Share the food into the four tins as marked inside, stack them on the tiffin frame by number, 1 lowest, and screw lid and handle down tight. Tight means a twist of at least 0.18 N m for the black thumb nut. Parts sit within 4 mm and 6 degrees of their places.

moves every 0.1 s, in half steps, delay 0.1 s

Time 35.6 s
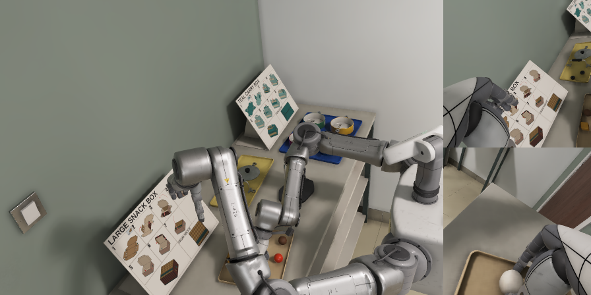C534 R487792474500600500436500423019t514524634i516573636m507547574r490544566e549722567 L450687458500600501551500414104t509510633i525388635m506387635r489387631e494698384

R510422524500504500500
R519412544500508500500
R527414569500510500500
R534428586500512500500
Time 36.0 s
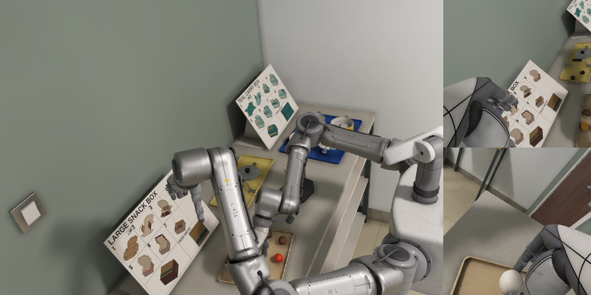C534 R489776480499600500433499426019t514525634i516573636m507547574r490544566e555710575 L450687458500600501551500414104t509510633i525388635m507387635r489387631e494698384

R536440596501514497500e567452567
R537446599501514497500
R538450601502514499500
R541452602500514500500
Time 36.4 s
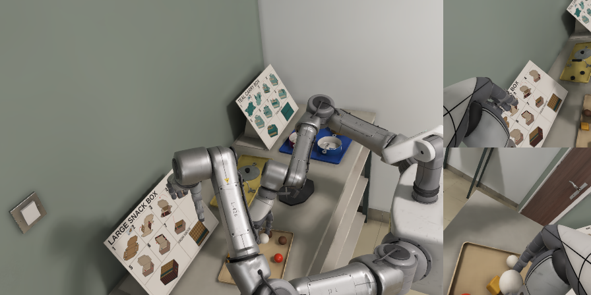C534 R495765497500600500427500432019t514525634i516573636m507547574r490544566e566703585 L450687458500600501551500414104t509510633i525388635m507387635r489387631e494698384

R540454605499514498500
R540454605501516497500e586474549
R539454603501516497500e587472542
R538452601502516499500
